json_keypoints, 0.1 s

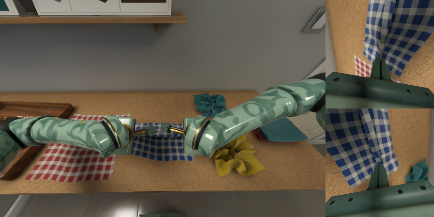R 424 -92 870, 50 1 -86, 86 -5 50, 2. L 425 121 872, 51 0 -86, -86 4 -51, 2. Base. Head 0 46. Camera 195 0 1265, 70 0 -72, 0 -100 0
{"right": {"points": [364.0, -92.6, 973.8, 415.0, -91.2, 864.7, 433.7, -92.3, 875.6]}, "left": {"points": [364.1, 120.5, 975.1, 415.4, 121.4, 866.1, 434.5, 120.5, 877.3]}, "base": [0.0, 0.0, 0.000], "head": [0.001, 0.799]}

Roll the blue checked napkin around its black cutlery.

{"right": {"points": [354.5, -92.8, 960.1, 409.0, -91.4, 852.5, 428.6, -92.5, 865.0]}, "left": {"points": [354.2, 121.1, 960.5, 409.2, 122.0, 853.2, 428.9, 121.0, 865.9]}, "base": [-0.1, -0.1, 0.000]}
